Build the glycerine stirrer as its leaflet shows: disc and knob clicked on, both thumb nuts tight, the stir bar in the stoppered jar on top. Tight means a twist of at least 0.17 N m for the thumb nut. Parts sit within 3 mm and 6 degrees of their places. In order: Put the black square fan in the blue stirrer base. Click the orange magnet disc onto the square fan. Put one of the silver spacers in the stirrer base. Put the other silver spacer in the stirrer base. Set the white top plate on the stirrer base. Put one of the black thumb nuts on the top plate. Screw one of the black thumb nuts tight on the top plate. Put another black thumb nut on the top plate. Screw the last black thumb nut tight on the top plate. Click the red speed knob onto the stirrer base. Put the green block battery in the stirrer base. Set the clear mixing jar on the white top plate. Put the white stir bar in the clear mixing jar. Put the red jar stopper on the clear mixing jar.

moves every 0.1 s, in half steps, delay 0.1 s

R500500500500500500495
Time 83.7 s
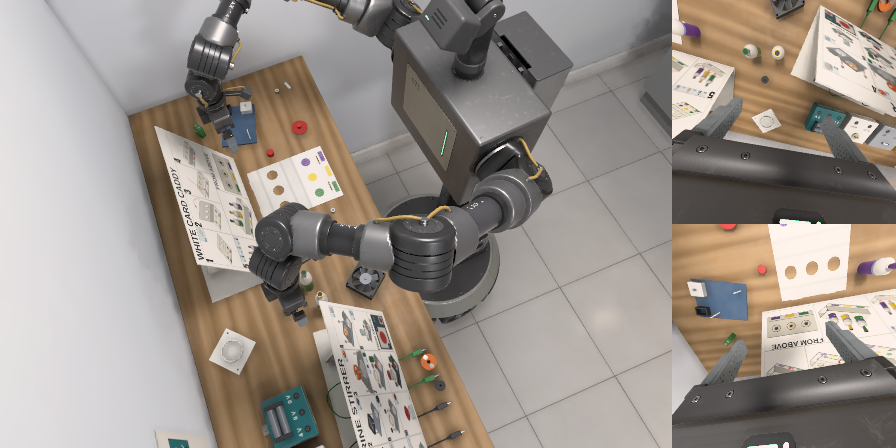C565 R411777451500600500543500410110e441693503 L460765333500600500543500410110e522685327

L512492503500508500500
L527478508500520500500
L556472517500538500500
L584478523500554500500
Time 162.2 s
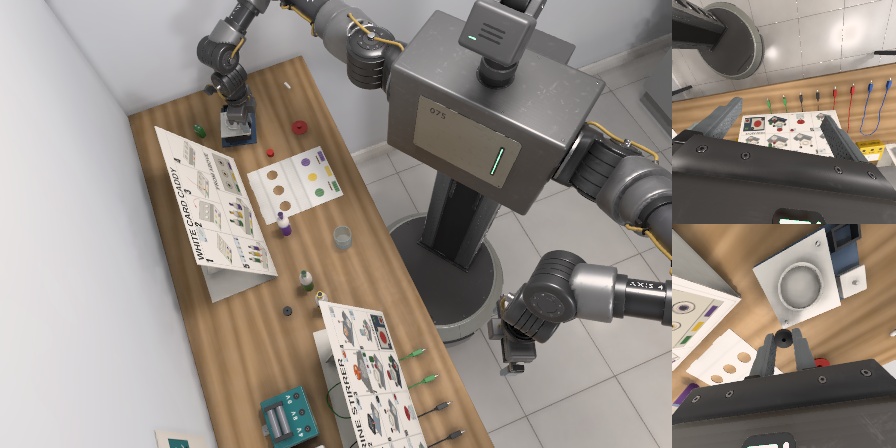C565 R413814483500600500507500600024e447712521 L566754305500600500498500400110e620658292

hold
hold
hold
hold
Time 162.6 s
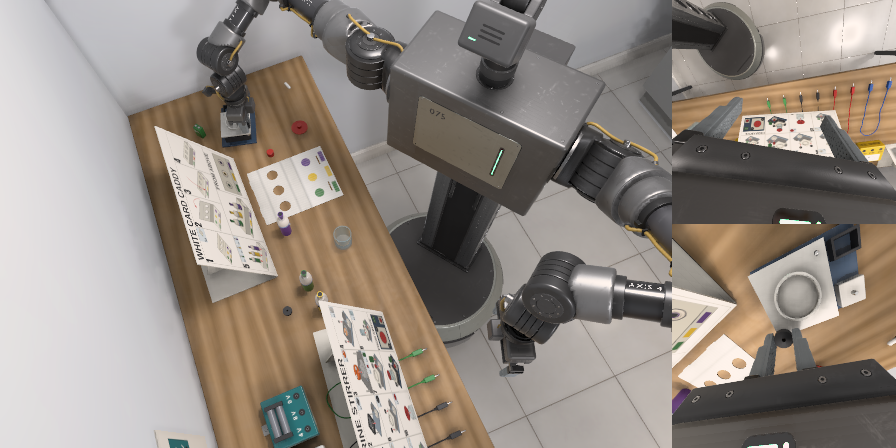C565 R413815483500600500507500600024e447712521 L566754305500600500498500400110e620658292

R499508498
R498516497
R498518497497498500500
R499514498498506501500
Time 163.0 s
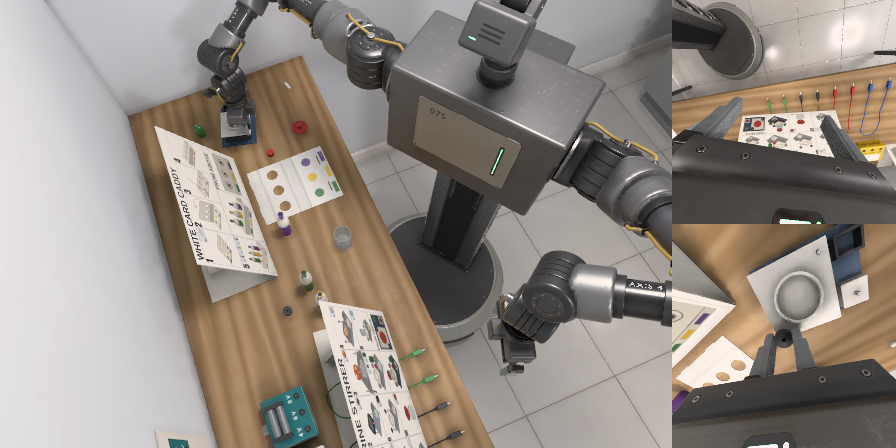C565 R413817483500600500507500600024e446713520 L566754305500600500498500400110e620658292

R500508500500544500500
R500502497500588500500e504514502
R500502497500610500500
R500502497500618500500e509518506
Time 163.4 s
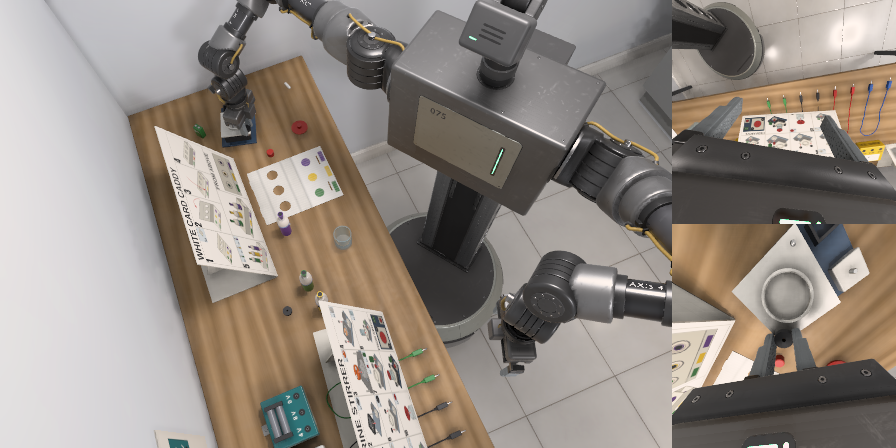C565 R413818483500600500544500590024e446714520 L566754305500600500498500400110e620658292

R500502500499616498500
R500502500499610498500e508518504
R502502499500570500500
R502502499500530500500
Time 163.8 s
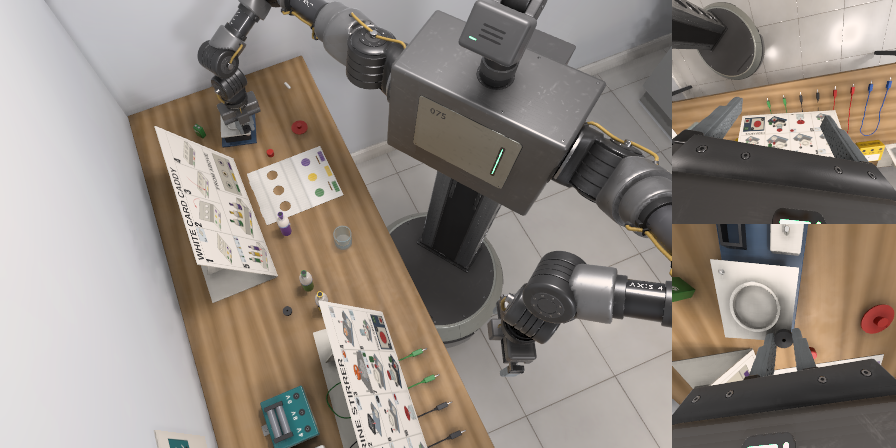C565 R412818483500600500595500531024e448718521 L566754305500600500498500400110e620658292

hold
hold
R502502499500500500510
R502502499500500500506
hold
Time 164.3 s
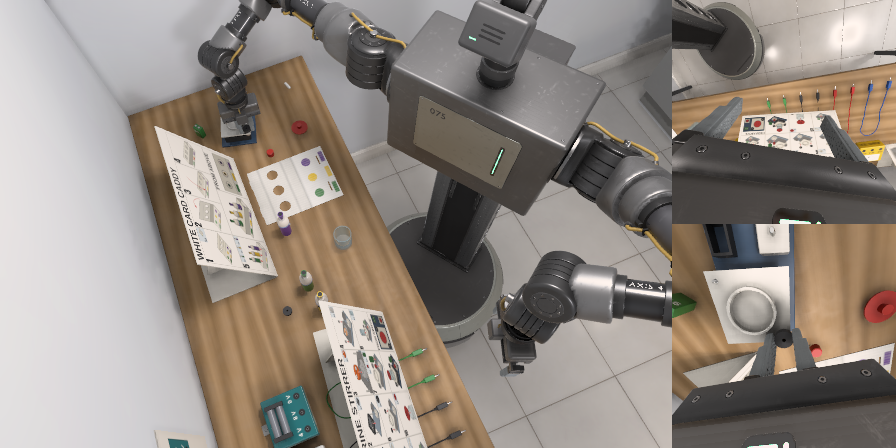C565 R412818483500600500596500528024e448718521 L566754305500600500498500400110e620658292

hold
R499498498
R500492500
R500486500
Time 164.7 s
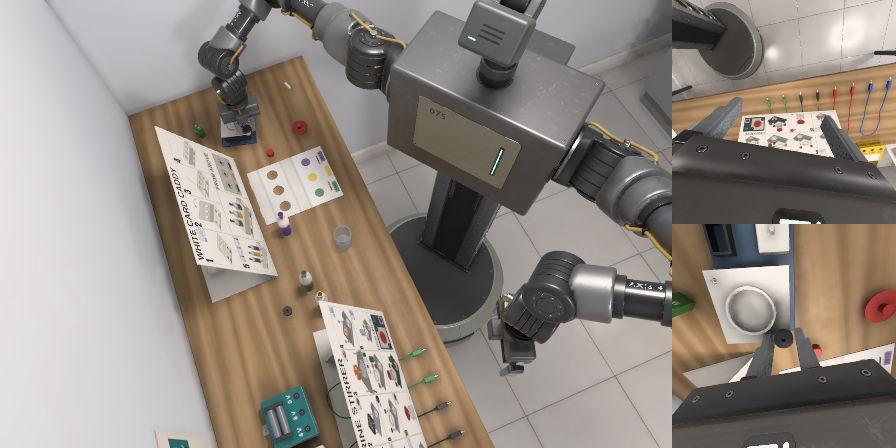C565 R412818483500600500596500528030e448718521 L566754305500600500498500400110e620658292

R501482502
R501484502500494500500
R498490501500460500500
R500496500500420500500e496490498
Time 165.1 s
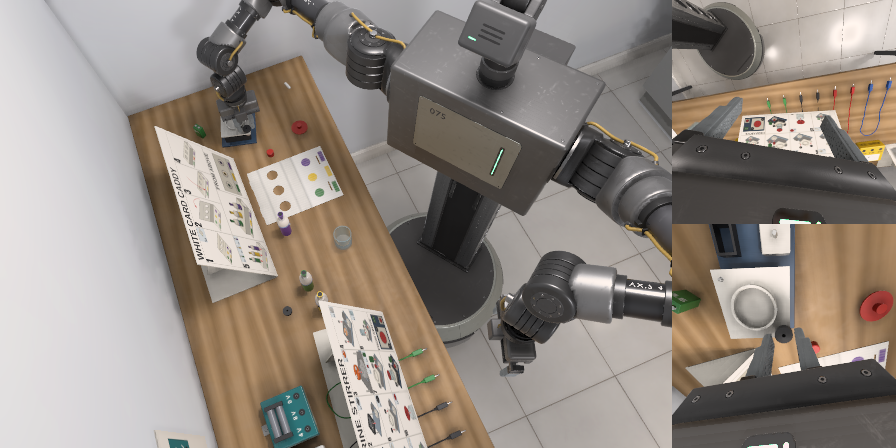C565 R413815483500600500593500538030e449716522 L566754305500600500498500400110e620658292

R500500500500398500500
R500500500500394500500e496490498
R500500500500396500500
R500500500500394500500
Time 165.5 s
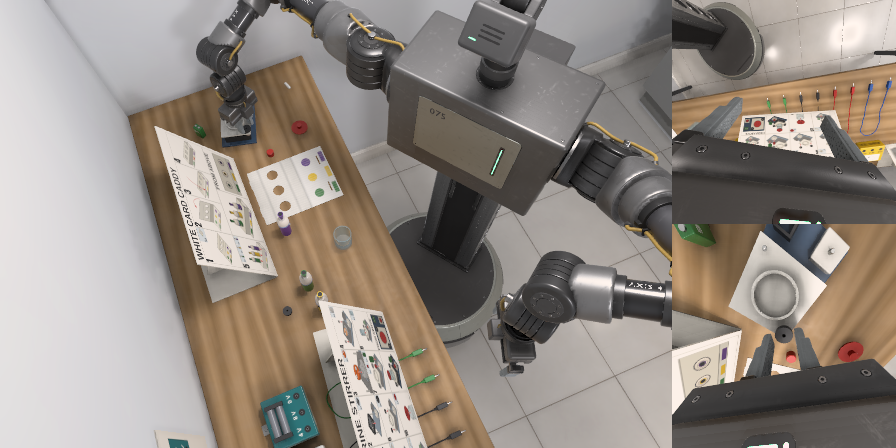C565 R412815483500600500553500585030e448714522 L566754305500600500498500400110e620658292

R500500500500394500500e495490496
R500500500500394500500
R500500500498396501500
R503500500500396500500e495490496
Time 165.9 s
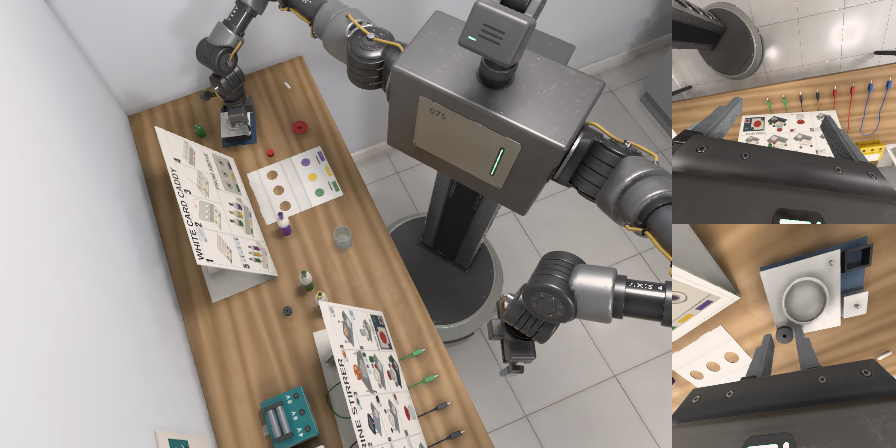C565 R412815483500600500472500596030e446711520 L566754305500600500498500400110e620658292

R502498499500394500500
R499498498500402500500
R500500500498436501500
hold
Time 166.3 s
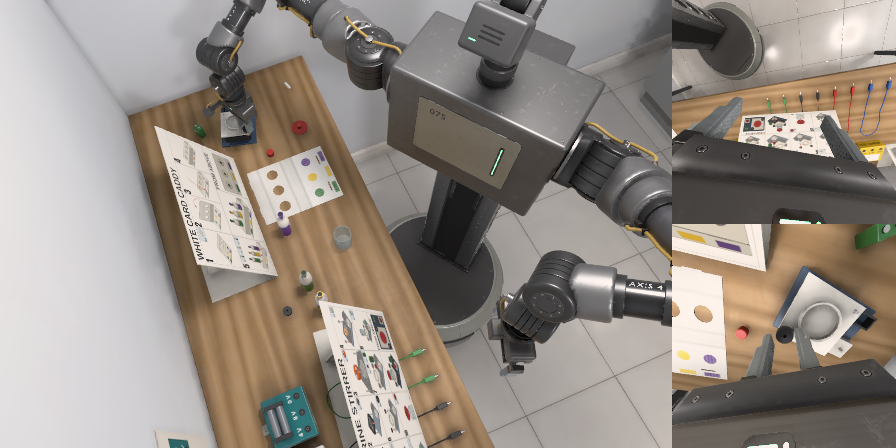C565 R412815483500600500422500563030e445709520 L566754305500600500498500400110e620658292

R501500502500496500500
hold
hold
R500500500500460500482e502504499
R500500500500418500500
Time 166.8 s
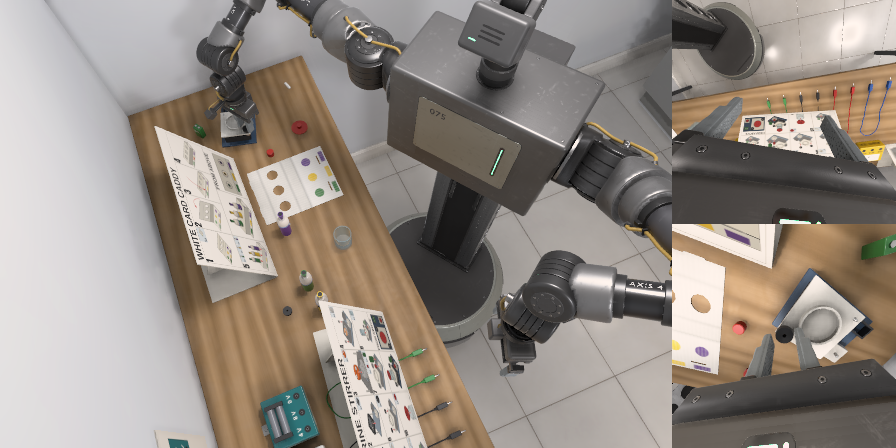C565 R413815483500600500419500559030e445709520 L566754305500600500498500400110e620658292

R500500500501396502500
R500498500498394501500e496490498
R500498500500394500500
R500500500500402500500
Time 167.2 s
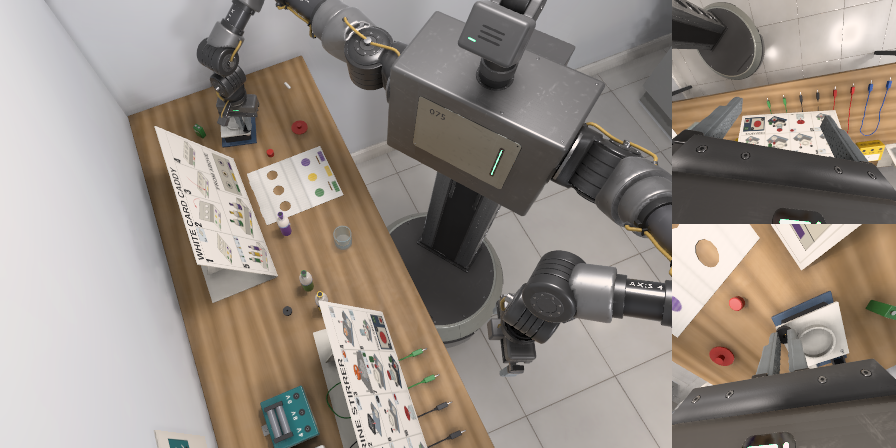C565 R412815483500600499401500490012e444707519 L566754305500600500498500400110e620658292

R502510499500436500500e494500495
R499514498500482500500
R499512498500542500500
R500510500500588500500e501510502 Le499500498
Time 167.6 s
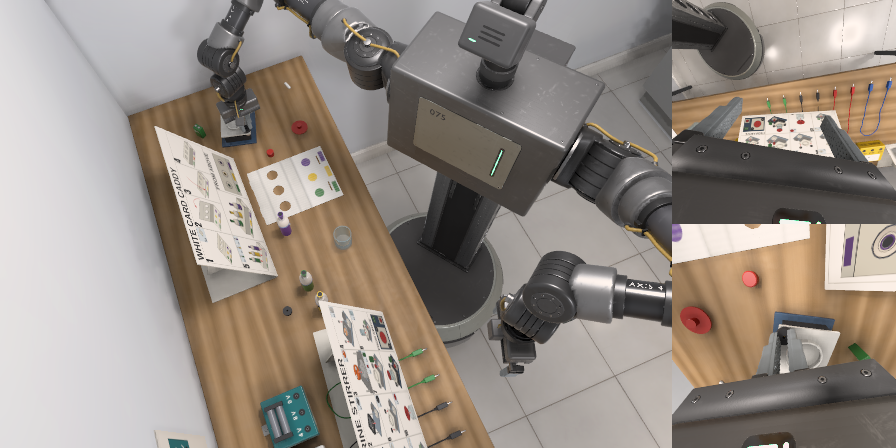C565 R413816483500600500411500455012e443707518 L566754305500600500498500400110e620659293

R500510500500614500500e505514504
R500510500499622498500e506514505
R500510500499622498500e506510505
R500510500500620500500e506512505
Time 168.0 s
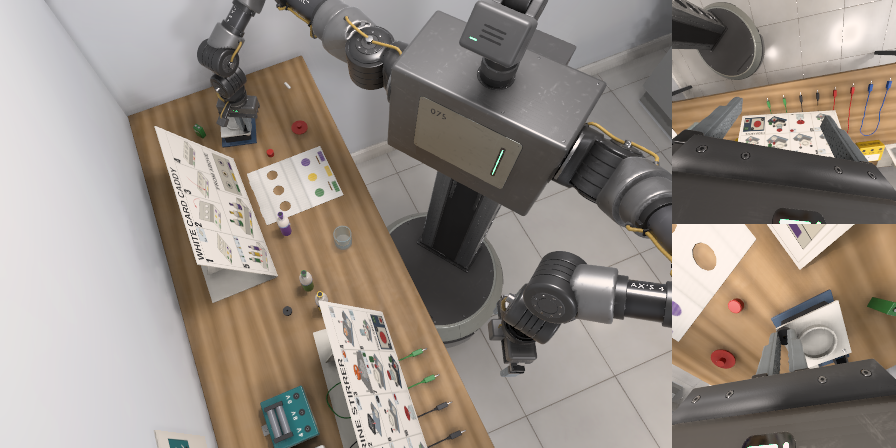C565 R412816483500600500406500533011e445709519 L566754305500600500498500400110e620658292

R500510500500620500500e505516504
R500510500499622498500e505516504
R501510502499622498500e505512504
R501510502500622500500e505512504
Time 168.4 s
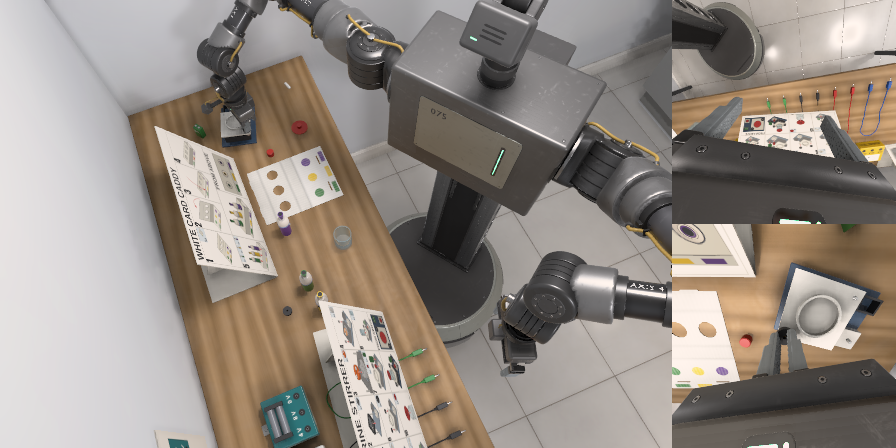C565 R412816483500600500461500592012e446712520 L566754305500600500498500400110e620658292

R501510502500620500500e505514504
R501510502499620498500e504516502
R503510500499620498500e504514502
R503510500499622498500e508518504
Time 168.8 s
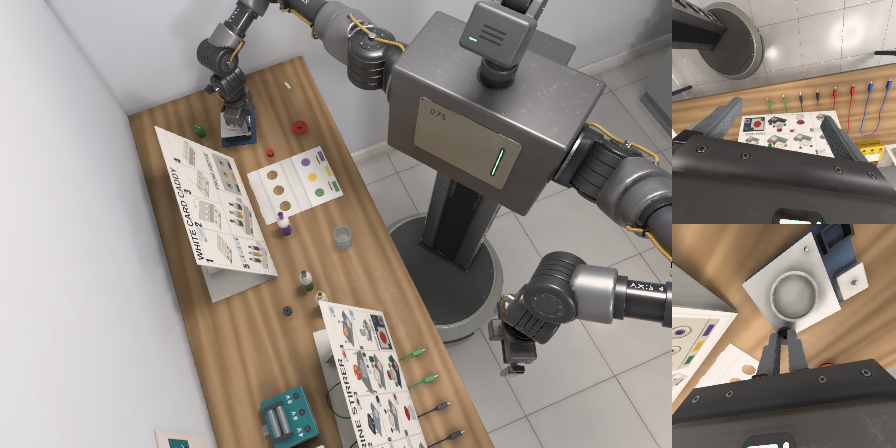C565 R412816483500600500541500591012e447714521 L566754305500600500498500400110e620658292

R503510500499622498500e509516506
R504510499499622498500e508520504
R504508499499620498500e508518504
R503508498499622498500e507520503
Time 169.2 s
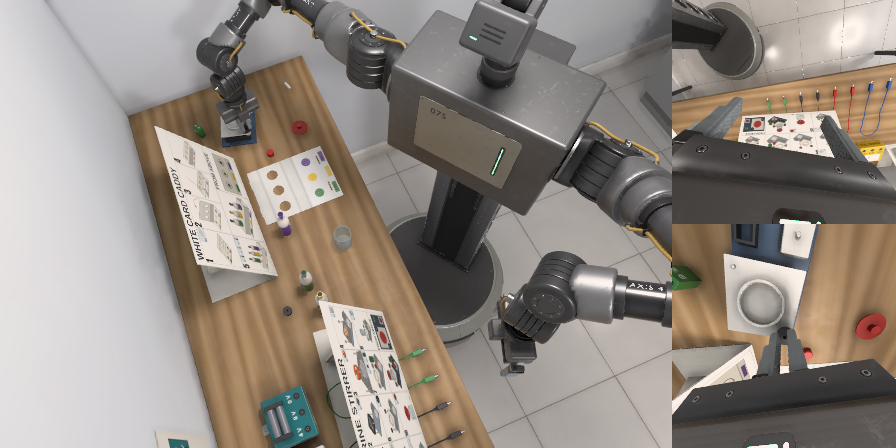C565 R412816483500600500595500530011e449718522 L566754305500600500498500400110e620658292

R503508498499620498500e507518503
R503508498499622498500e507520503
R503508498499622498500e500502500
R502508496500620500500
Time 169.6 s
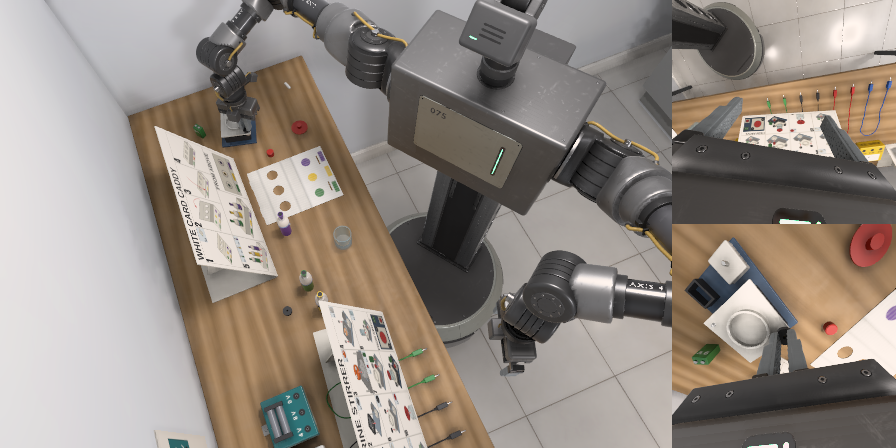C565 R412816483500600500587500450011e450720522 L566754305500600500498500400110e620658292

R500508497500620500500
R499508498497620500500e500500500
R499508498497622500500
R499508498500614500500
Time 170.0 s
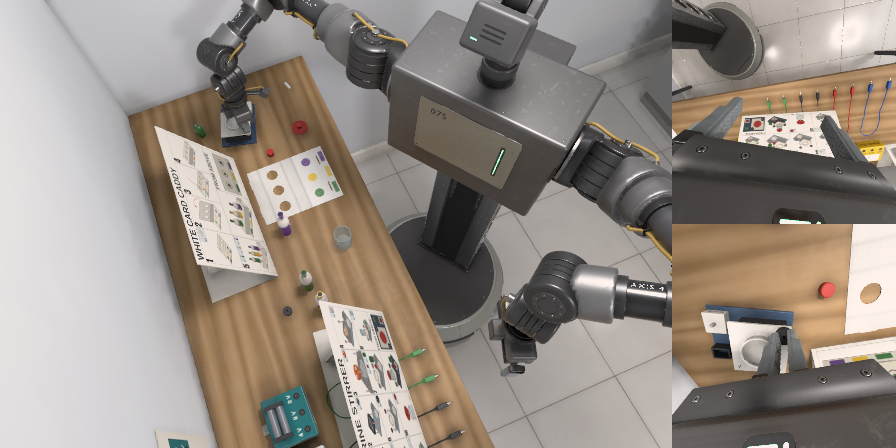C565 R413816483500600500522500402012e449719522 L566754305500600500498500400110e620658292

R500502500500574500500
R500494500500524500500
R500494500500462500500e505500504
R500494500500412500500
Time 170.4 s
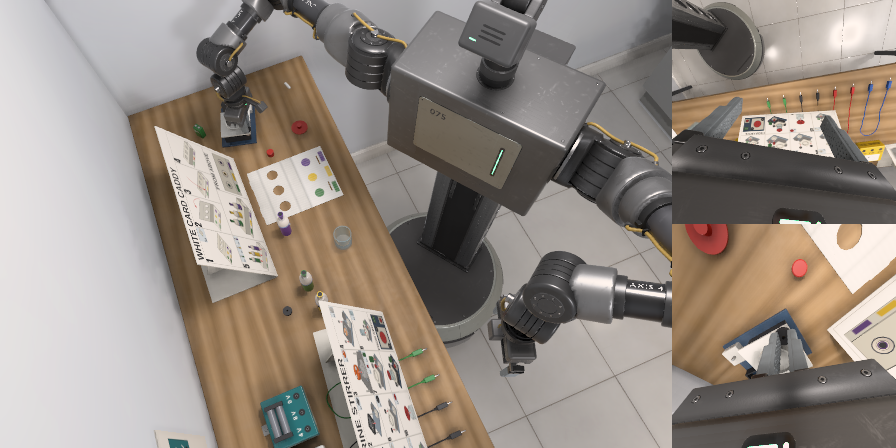C565 R412816483500600500483500401012e450720523 L565754305500600500498500400110e620658292

R503498500500388500500
R500500500500382500500e493484497
R500500500500382500500
R497500500500382500500
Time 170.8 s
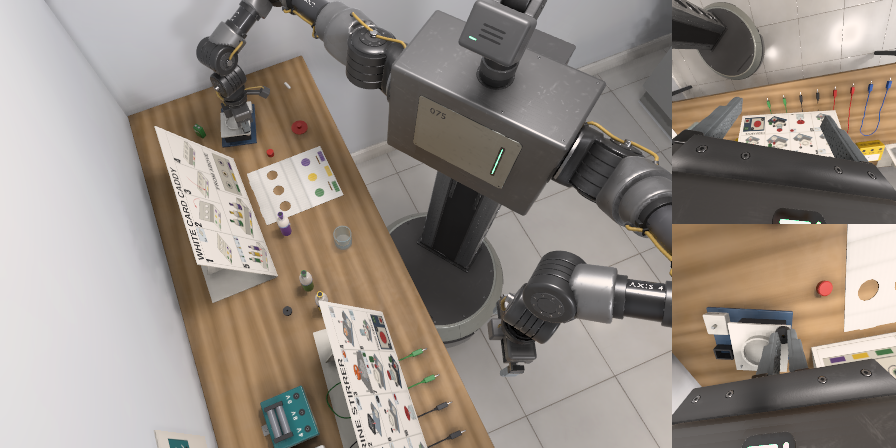C565 R413815483500600500548500412012e449717522 L566754305500600500498500400110e620658292

R500500500500382500500e496488498
R502500499500382500500
R502500499500380500500
R501500502500380500500e496488498
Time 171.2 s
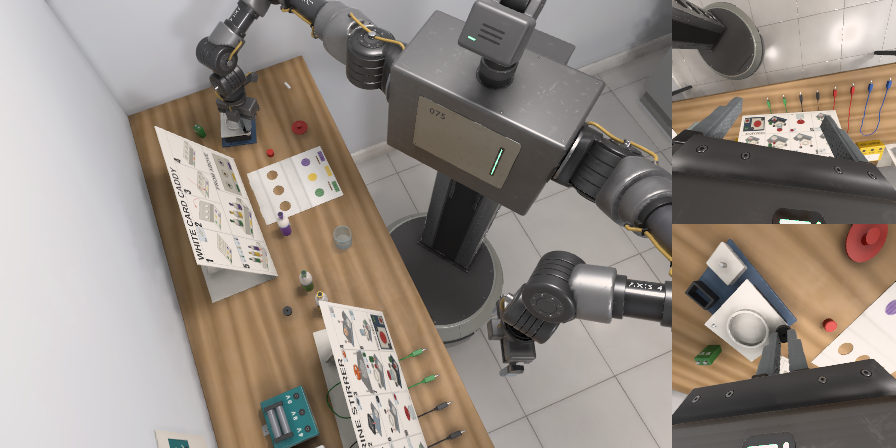C565 R413815483500600500599500486012e447713521 L566754305500600500498500400110e620658292

R500500500500382500500
R500500500500382500500
R500500500500380500500e494488495
R500500500498380501500
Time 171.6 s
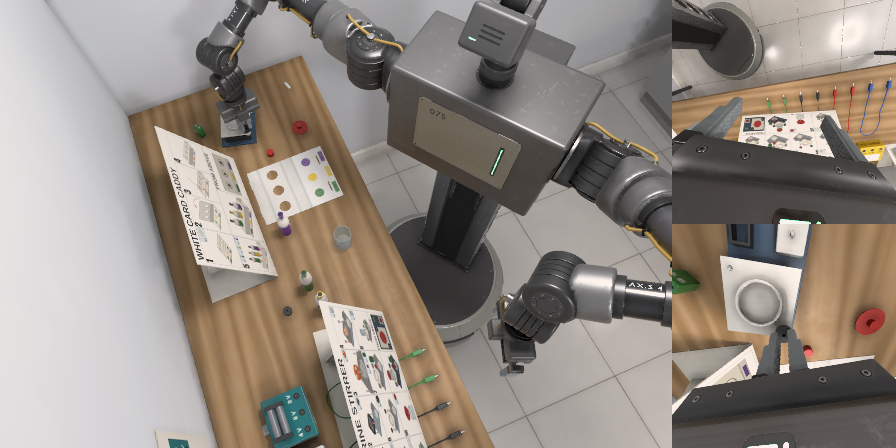C565 R412815483500600500577500564012e446711520 L566754305500600500498500400110e620658292

R500500500498382501500
R500500500500382500500e497486495
R500500500501382502500
R500500500500382503500e497492500
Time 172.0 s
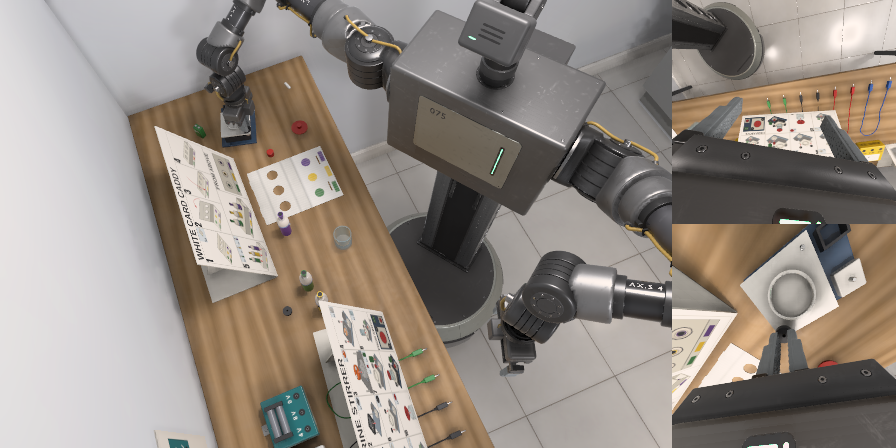C565 R412815483500600500504500600012e444708519 L566754305500600500498500400110e620658292

R501500502500382500500
R500498500500380500500e496492498
R500500500500382500500
R502500499500382500500
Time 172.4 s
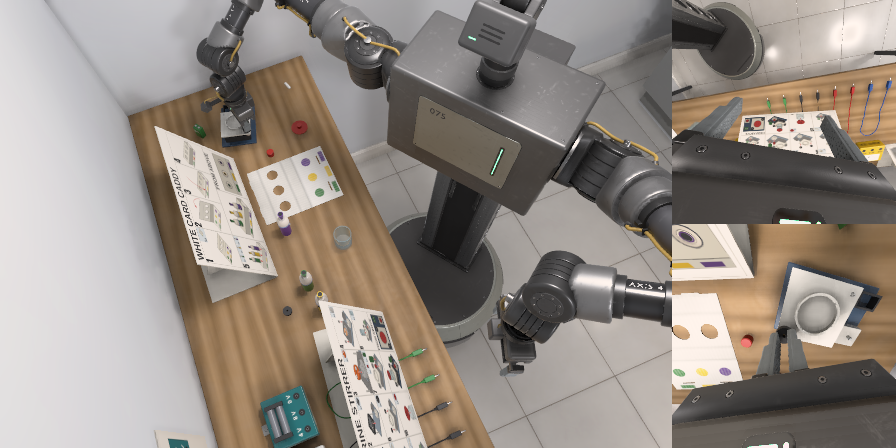C565 R412815483500600500436500577012e444707519 L566754305500600500498500400110e620658292

R500500500500382500500e494490495
R500500500500380500500
R500500500500382500500e499498498
R502500499500390500500
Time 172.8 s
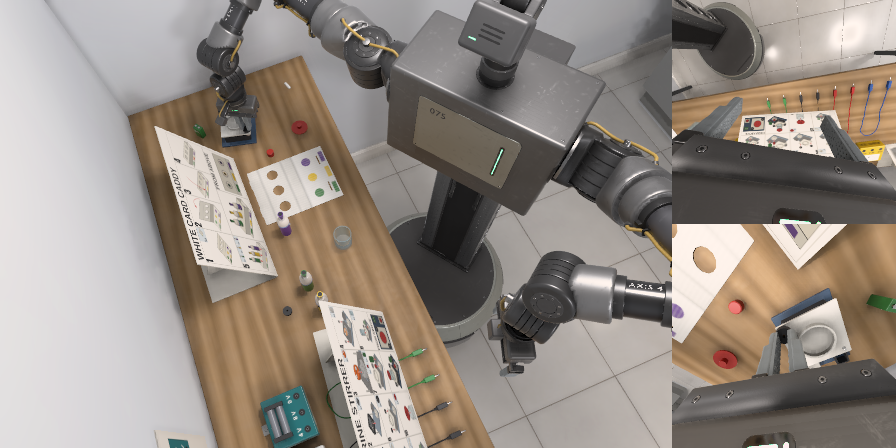C565 R412815483500600500400500504012e443705518 L566754305500600500498500400110e620658292

R500498500500428500500
hold
R500500500
hold
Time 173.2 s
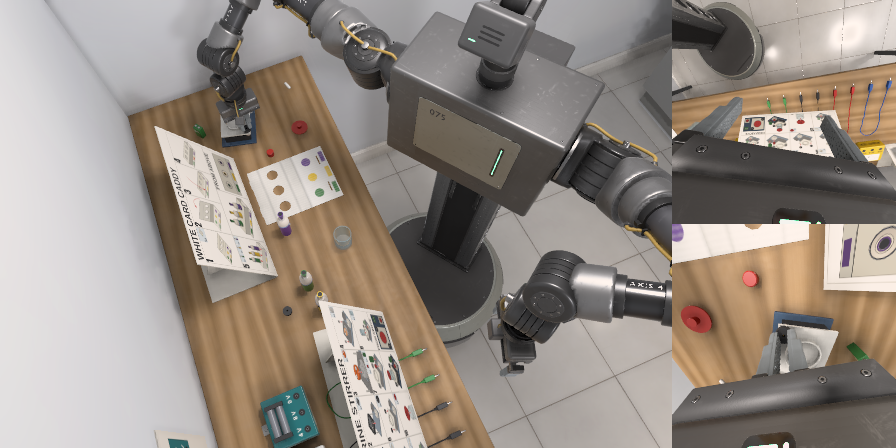C565 R412815483500600500411500454012e442704517 L566754305500600500498500400110e620659292

hold
R500508500
R500514500500508500500
R500512500500546500500
R500510500500588500500
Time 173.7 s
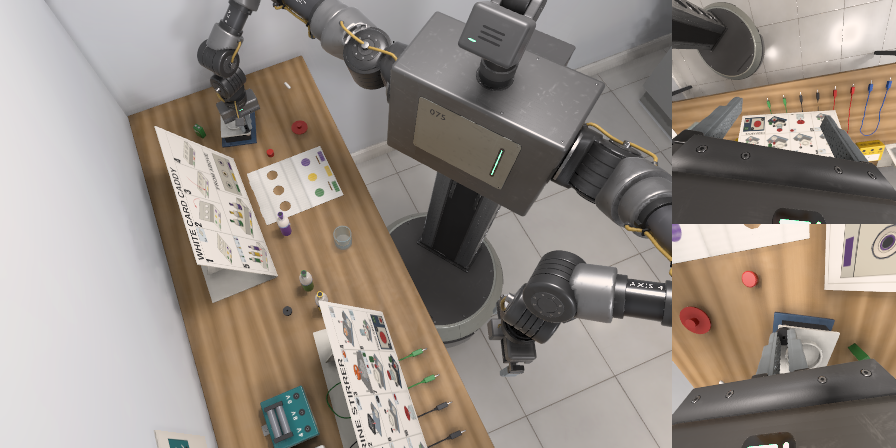C565 R412816483500600500410500456012e442704517 L566754305500600500498500400110e620659292

R500510500499614498500e505514507
R500510500499620498500
R500510500500620500500
R501510502500620500500e501510502
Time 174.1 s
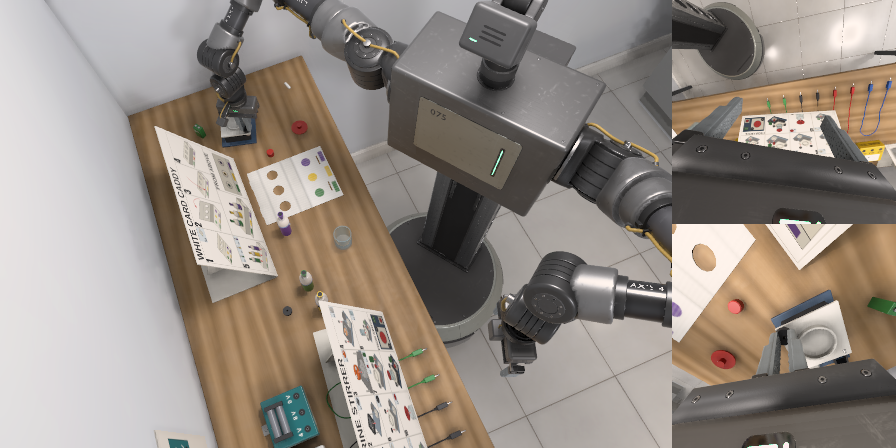C565 R412816483500600500403500523011e443706518 L566754305500600500498500400110e620659292

R503510500500622500500e503514505
R501510502499620498500e506514505
R503510500499620498500e506512505
R503510500500618500500e501512502
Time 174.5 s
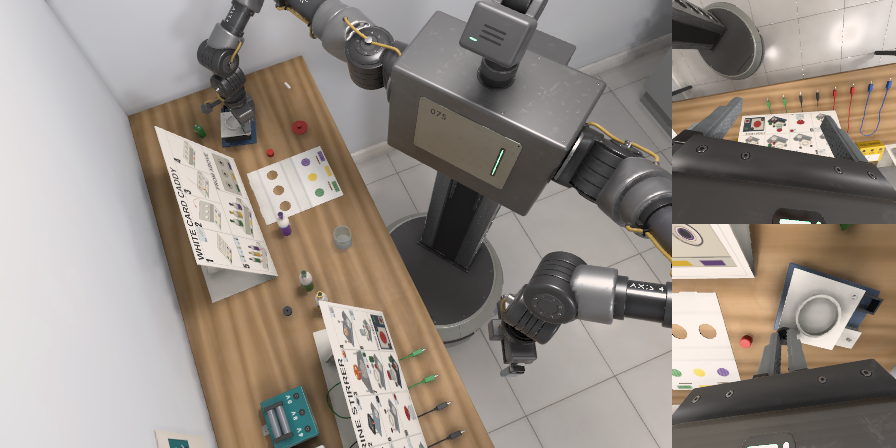C565 R412816483500600499461500592012e444708519 L566754305500600500498500400110e620658292

R501510502500620500500e505514504
R503510500499620498500e506514505
R503510500499620498500e505516504
R503510500499620498500
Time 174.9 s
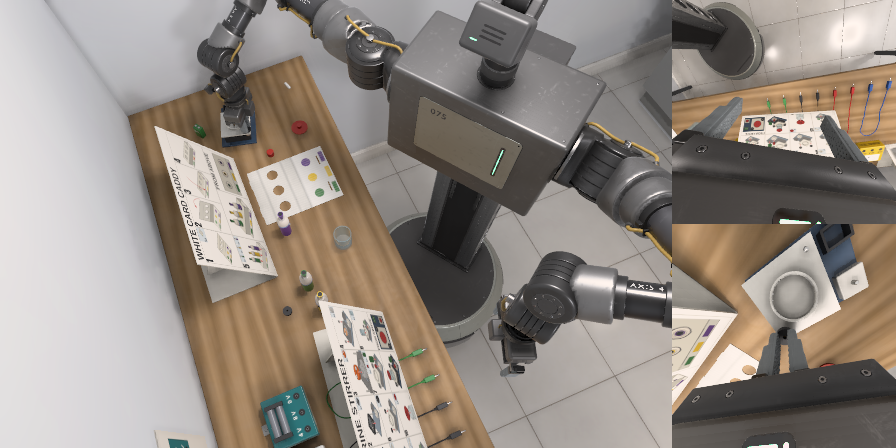C565 R412816483499600500532500595012e445710520 L566754305500600500498500400110e620658292

R503510500499618498500
R504510499499620498500e504516502
R503508498499620498500e505516504
R503508498499620498500e505516504
